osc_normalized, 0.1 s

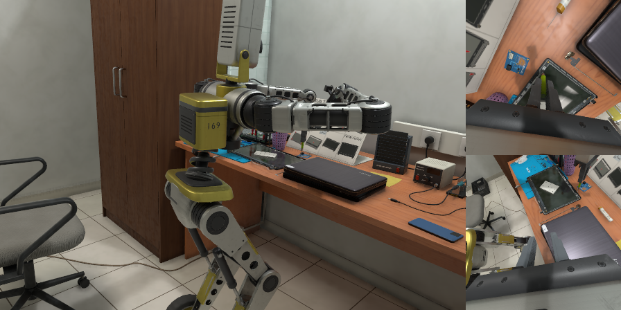R 378 -55 997, 0 71 -71, 100 0 0, 30. L 584 239 858, -1 3 -100, -80 -60 -1, 10. Base. Camera -632 -1185 1320, 48 83 -29, 87 -49 4

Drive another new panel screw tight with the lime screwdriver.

[0.000, 0.000, 0.000, 0.000, 0.000, 0.000, 0.46, 0.000, 0.000, 0.000, -0.004, 0.005, -0.356, 1.00, 0.000, 0.000, 0.000]
